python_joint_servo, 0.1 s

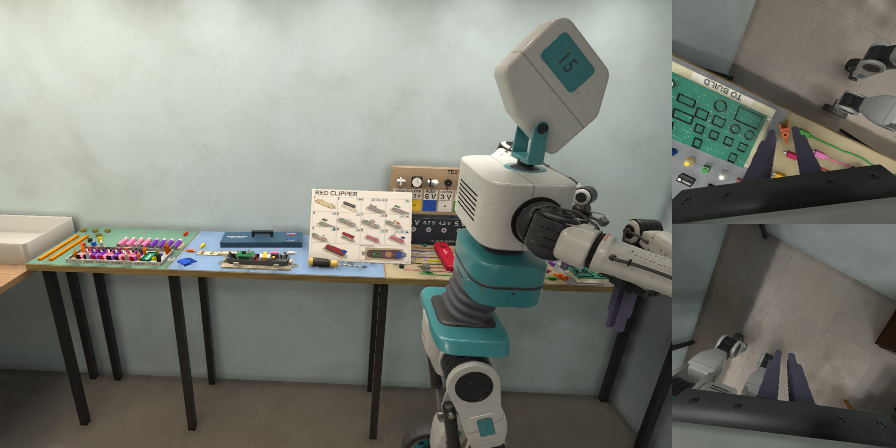R joints 80 41 -86 130 -98 93 -108, 320 -130 99, 0 0 -100, 28 -96 0, 12. L joints 101 61 -117 110 89 -72 -8, 417 306 59, -1 0 -100, -83 -56 1, 30. Torso joints 383. Base. Camera -392 -1079 712, -2 93 -35, 100 3 2
right.servo_j([1.399, 0.716, -1.507, 2.271, -1.703, 1.616, -1.877])
right.gripper.move(0.012)
left.servo_j([1.761, 1.073, -2.037, 1.928, 1.560, -1.261, -0.148])
left.gripper.move(0.030)
torso.move(0.383)
base.move(0.000, 0.000, 0.000)

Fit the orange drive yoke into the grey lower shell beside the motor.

left.servo_j([1.739, 1.066, -2.043, 1.925, 1.538, -1.239, -0.140])
